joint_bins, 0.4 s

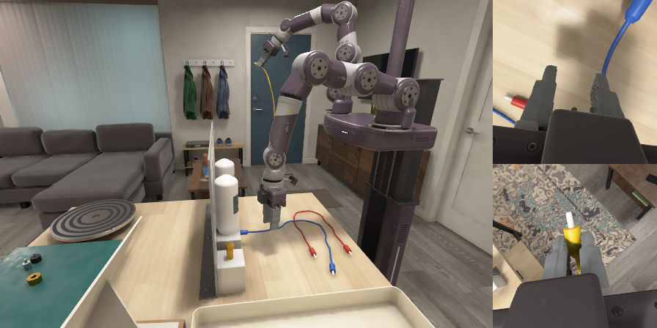R joints 43 -7 7 100 12 39 -18, 397 -465 632, 56 -35 -75, -53 -85 0, 15. L joints 9 73 -6 98 -15 13 22, 478 265 98, 3 6 -100, 28 -96 -5, 38. Torso joints 924. Base. Camera 632 938 540, -10 -94 -33, -99 11 -1

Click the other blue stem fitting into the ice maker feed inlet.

128 128 128 128 128 128 127 0 163 102 149 184 135 54 164 104 128 128 128 128
